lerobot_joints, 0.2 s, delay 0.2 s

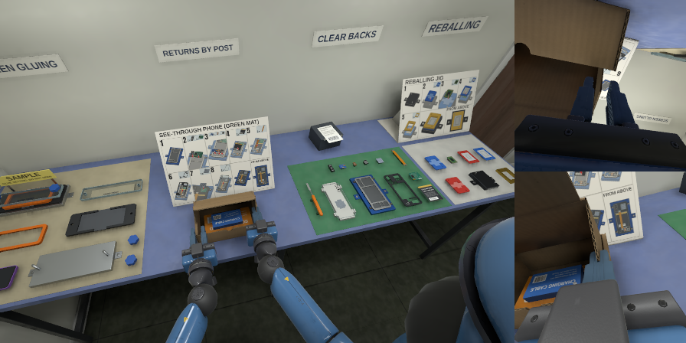R joints -19 -12 95 -78 -23 83, 558 -141 89, 98 -7 -19, -7 -100 -3, 2. L joints -33 -12 97 -77 -32 83, 528 61 98, 98 -3 -20, 2 100 -2, 22. Torso joints 758. Base. Camera 105 -21 830, 64 -18 -75, -27 -96 0
{"right_j1.pos": -19.0, "right_j2.pos": -11.5, "right_j3.pos": 94.7, "right_j4.pos": -77.7, "right_j5.pos": -23.1, "right_j6.pos": 82.8, "right_grip.pos": 2, "left_j1.pos": -33.0, "left_j2.pos": -12.1, "left_j3.pos": 97.0, "left_j4.pos": -76.8, "left_j5.pos": -31.6, "left_j6.pos": 82.6, "left_grip.pos": 23, "t1.pos": 757.6, "forward.pos": 0.0, "left.pos": 0.0, "turn_left.pos": 0.0}

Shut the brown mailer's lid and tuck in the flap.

{"right_j1.pos": -19.0, "right_j2.pos": -11.5, "right_j3.pos": 94.6, "right_j4.pos": -78.0, "right_j5.pos": -23.1, "right_j6.pos": 83.1, "right_grip.pos": 3, "left_j1.pos": -36.6, "left_j2.pos": -17.6, "left_j3.pos": 114.0, "left_j4.pos": -54.3, "left_j5.pos": -38.0, "left_j6.pos": 50.3, "left_grip.pos": 62, "t1.pos": 757.6, "forward.pos": 0.1, "left.pos": 0.1, "turn_left.pos": 0.0}
